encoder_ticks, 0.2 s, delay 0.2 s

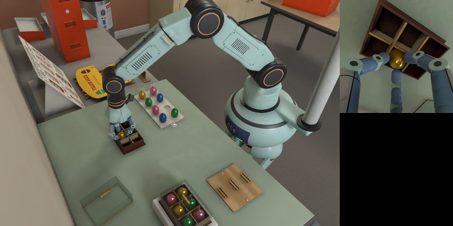R joints 18 36 84 4 50 -110, 521 -175 48, 0 0 -100, 0 100 0, 29, tips 0 -22 147, 20 11 146, -19 11 147. Torso joints 214. Base. Camera 759 506 800, -42 -61 -68, -84 55 3
2252,2458,3008,2096,2614,793,29,0,-22,147,20,11,146,-19,11,147,214,0,0,2048

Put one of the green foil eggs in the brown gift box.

2252,2447,3007,2095,2626,793,32,0,-24,147,21,12,146,-21,12,147,214,0,0,2048
